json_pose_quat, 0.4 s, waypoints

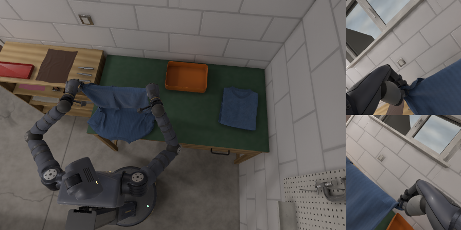R 640 -224 1186, 56 19 -81, 76 27 59, 0, tips 14 44 123, 23 51 126, 3 48 126, -12 47 122, -27 49 110. L 645 207 1186, 59 -1 -81, -81 1 -59, 0, tips 17 -37 122, 22 -48 125, 4 -43 124, -13 -47 121, -28 -49 109. Base. Camera 16 -409 2361, 36 2 -93, 6 -100 0
{"right": {"position": [0.640, -0.224, 1.186], "rotation": [0.181, 0.549, 0.775, 0.254], "gripper": 0.000, "thumb": [0.014, 0.044, 0.123], "index": [0.023, 0.051, 0.126], "middle": [0.003, 0.048, 0.126], "ring": [-0.012, 0.047, 0.122], "little": [-0.027, 0.049, 0.110]}, "left": {"position": [0.645, 0.207, 1.186], "rotation": [0.217, -0.668, 0.677, -0.220], "gripper": 0.000, "thumb": [0.017, -0.037, 0.122], "index": [0.022, -0.048, 0.125], "middle": [0.004, -0.043, 0.124], "ring": [-0.013, -0.047, 0.121], "little": [-0.028, -0.049, 0.109]}, "base": [0.000, 0.000, 0.000]}

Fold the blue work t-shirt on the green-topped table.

{"right": {"position": [0.645, -0.224, 1.183], "rotation": [0.179, 0.550, 0.776, 0.252], "thumb": [0.022, 0.083, 0.097], "index": [0.017, 0.023, 0.110], "middle": [0.006, 0.035, 0.118], "little": [-0.028, 0.050, 0.110]}, "left": {"position": [0.650, 0.208, 1.182], "rotation": [0.215, -0.668, 0.678, -0.218], "thumb": [0.021, -0.073, 0.101], "index": [0.017, -0.023, 0.111], "middle": [0.006, -0.035, 0.118]}, "base": [0.084, 0.000, -0.001]}
